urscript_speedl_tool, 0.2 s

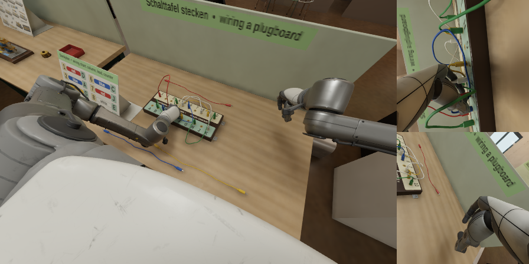R 336 472 372, 19 98 1, -6 0 100, 12, tips 16 31 122, 18 71 123, 7 47 80, -11 43 71. L -164 645 525, -43 53 73, -84 8 -54, 0, tips 18 -40 122, 20 -62 123, 7 -49 68, -11 -47 60. Base. Head 27 59. Camera 1500, 0 86 51, 100 0 0

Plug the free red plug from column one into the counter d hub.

speedl(in_tool([0.000, 0.002, 0.001, 0.00, 0.00, 0.00]), a=5) # right
rq_move(226) # right
set_thumb([0.000, 0.000, 0.000]) # right
set_index([0.000, 0.000, 0.000]) # right
set_middle([0.000, 0.000, 0.000]) # right
set_ring([0.000, 0.000, 0.000]) # right
speedl(in_tool([-0.014, -0.002, -0.008, 0.00, 0.00, 0.00]), a=5) # left
rq_move(254) # left
set_thumb([0.000, 0.000, 0.000]) # left
set_index([0.000, 0.000, 0.000]) # left
set_middle([0.000, 0.000, 0.000]) # left
set_ring([0.000, 0.000, 0.000]) # left
set_base([0.000, 0.000, 0.00])
set_head([0.00, 0.00])
